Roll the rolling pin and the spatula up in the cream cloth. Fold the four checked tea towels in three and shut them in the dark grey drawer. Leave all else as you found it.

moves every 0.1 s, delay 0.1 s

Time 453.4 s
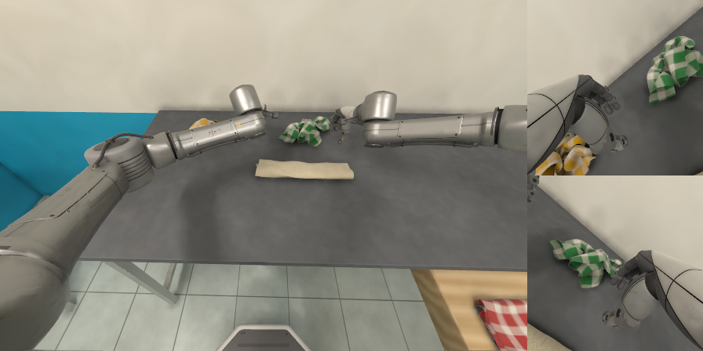C549 R569621413498599514487486598050t513518634i525584635m507584635r489584632e623544313 L497621422503599514485514402050t513482634i525417636m506416635r489416631e425578330 E500548

R509490483502500500500 L516509514496495489500t500494500i500504500m500501500r500505500e526502503
R513487476503501500500 L525512519495494486500t500499500i500502500r500501500e538501504
R516485473503500500500 L528513521495495486500t500497500i500504500m500504500r500503500
R516484472503500501500 L526514518496494486500t501496500i500504500m500505500r500504500
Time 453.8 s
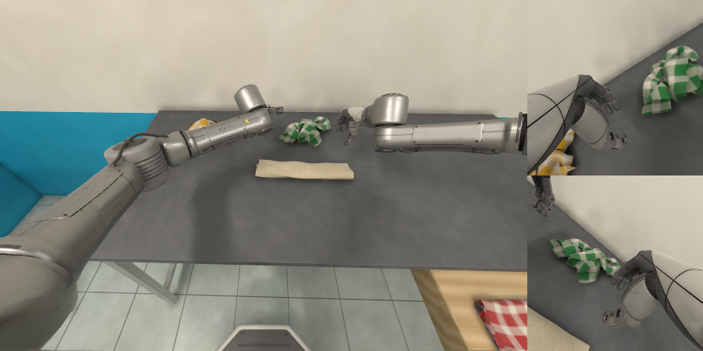C549 R574617406498598518488482598050t513518634i525584635m507584635r489584632e629543307 L505626428517598508493509401045t514479634i525419636m506417635r489418631e433579330 E500548

R516484472503500501500 L522515513497494487500t501496500m500505500
R515485472503500501500 L516516507498496492500t500497500i500503500m500501500
R516486472504500500500e518492472 L512516503t501490498i500507498m500503499
R516486471504500500500 L510516501t500501500i500501500m500500501
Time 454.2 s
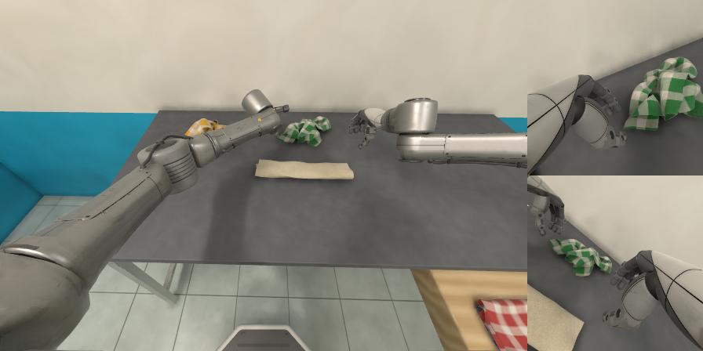C549 R581611395497597523488477597050t513518634i525584635m507584635r489584632e638540294 L514633434531595504500504400036t514475634i525424635m506422635r489423631e449580330 E500548

R516486472504499501500 L508515499t500502500i500498500m500501500
R514488476504499501500 L506513498501500500500t499504501
R510492481504500501500 L504510498
R505495490 L501505498
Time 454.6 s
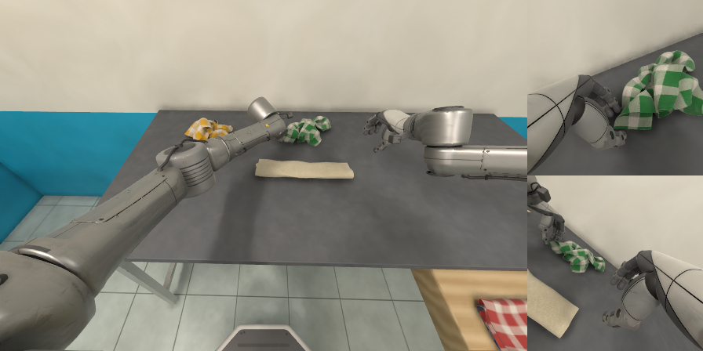C549 R587605384496595530488470595050t513518634i525584635m507584635r489584632e645537281 L518639435531595504500505400035t514475634i525424635m506423635r489423631e459581329 E500548

R501498496500500500500
hold
hold
R499499499 Lt500498500m500501500r500501500
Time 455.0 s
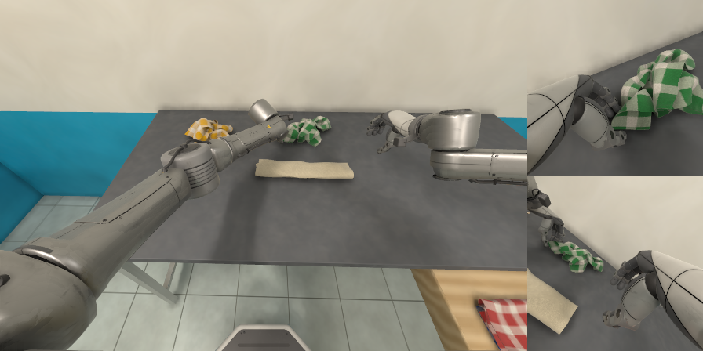C549 R588604383496595530488469594050t513518634i525584635m507584635r489584632e647536278 L519640435531595505500505400035t514475634i525424635m506423635r489423631e461581328 E500548

Lt500499500i500499500m500499500r500503500
L499499497t501492499i500503500m500502500r500505500
Lt501483496i499509498m500504499
Lt502474492i499514497m500508498
Lt501482494m500507498r500503500
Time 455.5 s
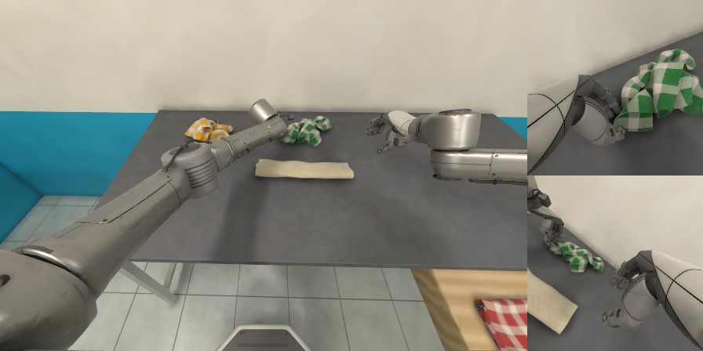C549 R588605383496595530488469594050t513518634i525584635m507584635r489584632e647536278 L519640435531595505500505400018t517462632i524430634m506427634r489427631e461581328 E500548

Lt499493498i500505499m500504499r500504500
Lt498499501i500503500m500503500r500505500
Lt499496499i500505499m500503500
L499499497t499491497i499508498m500505500r500504500
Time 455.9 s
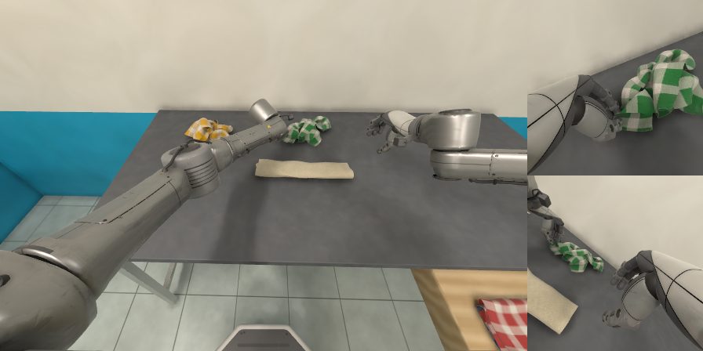C549 R588605383496595530488469594050t513518634i525584635m507584635r489584632e647536278 L519640435531595505500505400000t519451629i524436633m506433633r489431631e461581328 E500548

L500499497t500490496i499509497m500505499r500504500
Lt500489495m500504499r500504500
Lt500488495i499511497m500504499r500504500
Lt500488495
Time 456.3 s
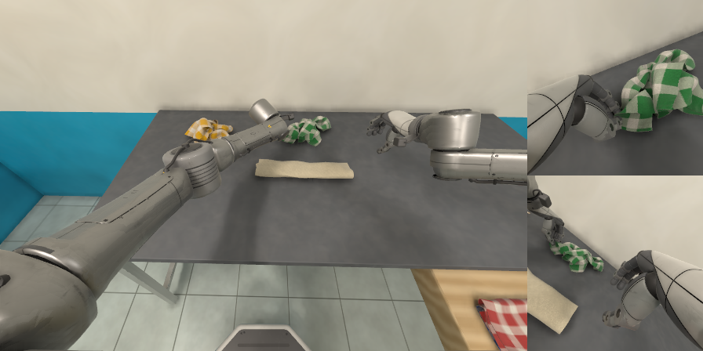C549 R588605383496595530488469594050t513518634i525584635m507584635r489584632e647536278 L519640435530595505500505400000t519450629i524437633m506437633r489435631e462581328 E500548

Lt500488495m500504499
L499498496t500487494i499512496m500504499r500503501
Lt500486494m500505499
Lt500486494i498513495
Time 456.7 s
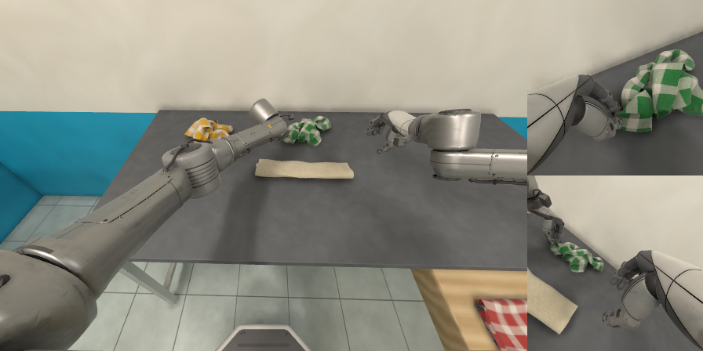C549 R588605383496595530488469594050t513518634i525584635m507584635r489584632e647536278 L519640435531595505500505400000t519450630i525437634m507439633r489438631e462581328 E500548

L499499497t501486494r499502500
Lt501486493i498514495m499505498
Lt501486493
Lt501485493
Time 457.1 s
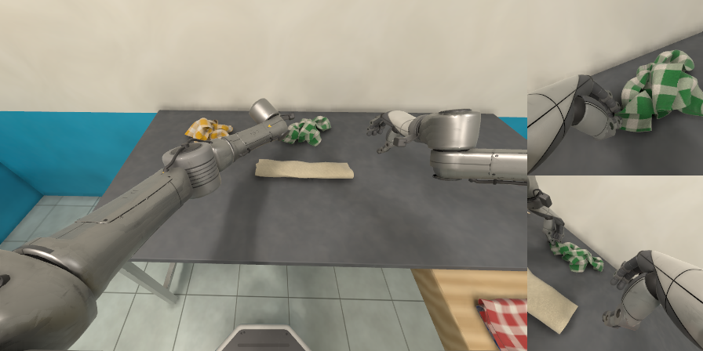C549 R588605383496595530488469594050t513518634i525584635m507584635r489584632e647536278 L519640435531595505500505400000t519449630i525437635m506440633r488440632e462581328 E500548

Lt501485494r500501500
Lt501485493
L498498497t501485493i497515494m500505498r500501500
L497492496t501485493r500502500
L496484496t501485493
L494476495t500487494i498514495m500504499
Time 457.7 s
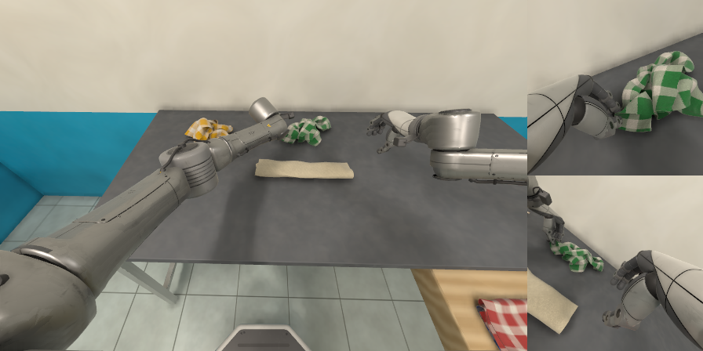C549 R588605383496595530488469594050t513518634i525584635m507584635r489584632e647536278 L519638434531595505501505400000t519449630i525437635m506441633r488442632e460581328 E500548

L493472495t499494498i498510497m501502500
L493471495t499497500i499508498m501501500e484488506
L493470495t499498500
L492469494502499500500t499497499r500501500
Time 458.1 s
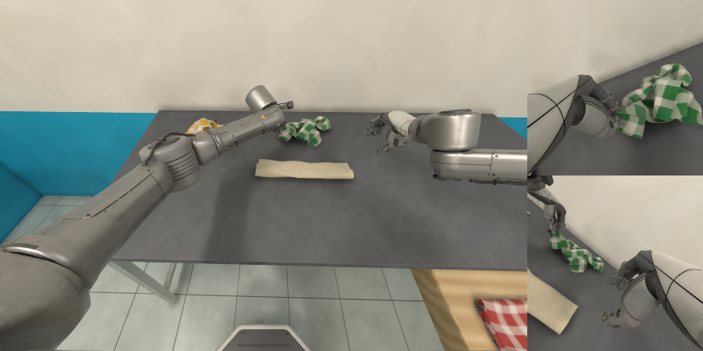C549 R588605383496595530488469594050t513518634i525584635m507584635r489584632e647537278 L517627433531595505501505400000t519449631i525437636m507440634r488443631e451579331 E500548

L491468493505499499500t499496498m500502499
L490466492506498499500t500493498i498510497m500503499
L489465492506498500500t500490496i498511496m500504499
L489466493507498500500t501488494i498512495m499504498
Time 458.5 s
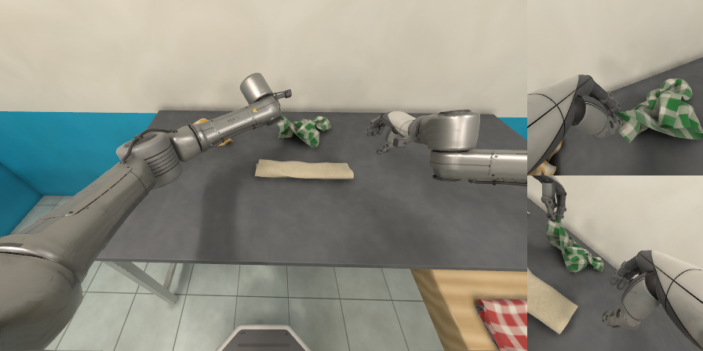C549 R588605383496595530488469594050t513518634i525584635m507584635r489584632e647537278 L513613431531594513503513401000t519450632i525438636m507441634r488444631e440577332 E500548

L490469493507498500500t501484493i497514494m499506497r500501500
L491474494506498500500t501482492i497515494e486494500
L493480494506499499500t502481491i497516494
L496489496t501484493i498514495
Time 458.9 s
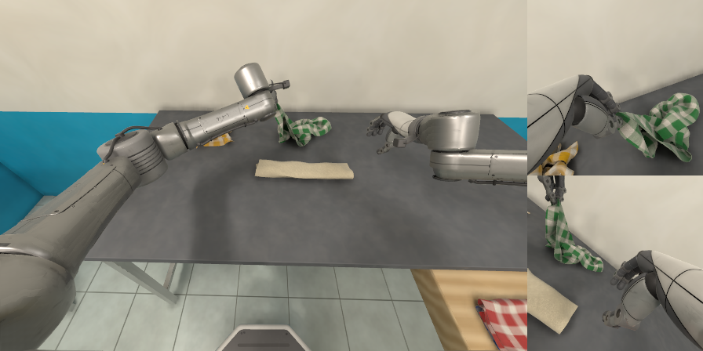C549 R589605383496595530488469594050t513518634i525584635m507584635r489584632e647537278 L509601429530592524507523403000t519449631i525438635m506442634r488444631e432576332 E500548

L498496498501500500500t501488494i498513495m500504498
Lt500489496i499512496m500503499
Lt500496498i499508497m500501500
Lt500495498
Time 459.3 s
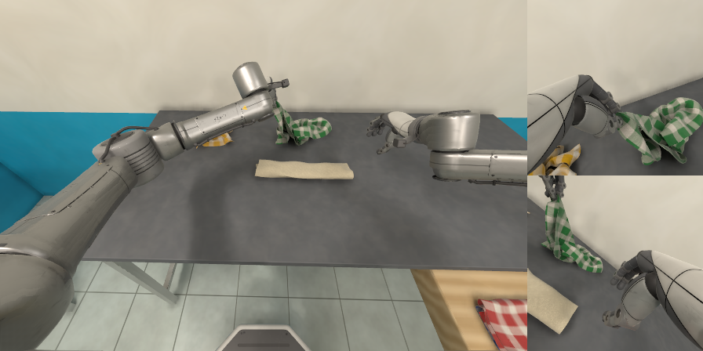C549 R589605383496595530488469594050t513518634i525584635m507584635r489584632e647537278 L509599429530592526507525403000t519449632i525438636m506442634r488445631e430576331 E500548

Lt500495498i498509497m500502499r500501500
Lt500495498
Lt500495498
Lt500495498
L499499498t500494498
Lt500494498
Lt500494498
Lt500494498
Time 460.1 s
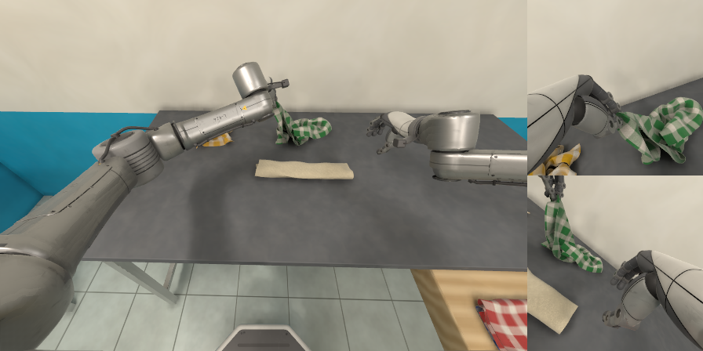C549 R589605383496595530488469594050t513518634i525584635m507584635r489584632e647537278 L509599429530592525507525403000t519450632i525439636m506443634r488446631e429576331 E500548

R498498499501500500500 L498495498502500500500t500494498
R498497498502499500500 L498488497505500501500t500494498
R497496497502499500500 L497480497507500502500t500494498
R497495497502499500500 L497474496508499502500t500494498
R496494497502499500500 L496470496508500501500t500494498
